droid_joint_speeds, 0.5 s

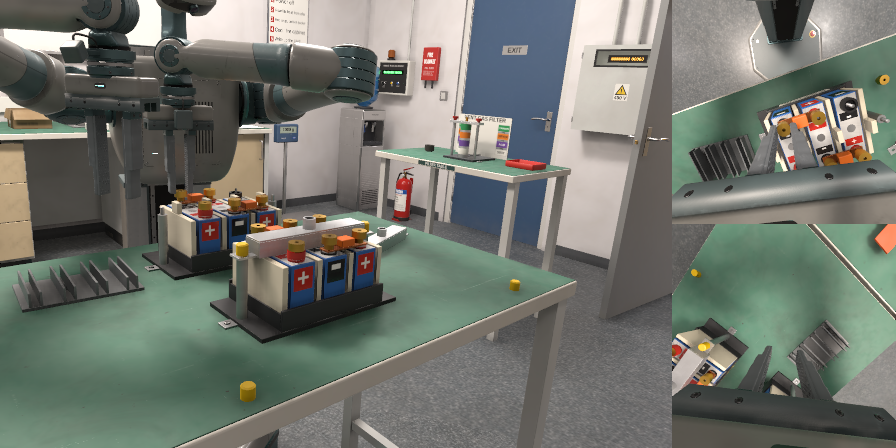R joints 114 39 -101 103 -71 90 -73, 584 -201 202, 0 0 -100, -71 -71 0, 44. L joints 100 5 -81 128 -77 92 -54, 336 -54 148, 1 0 -100, -3 100 0, 23. Torso joints 649. Base. Camera 1440 -287 378, -85 46 -26, 47 88 5

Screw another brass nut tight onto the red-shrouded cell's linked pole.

[0.00, 0.00, 0.00, 0.00, 0.00, 0.00, 0.00, 0.65, -0.16, -0.03, 0.14, 0.00, -0.04, 0.20, -2.13, 1.00, -0.001, 0.000, 0.000, 0.000]
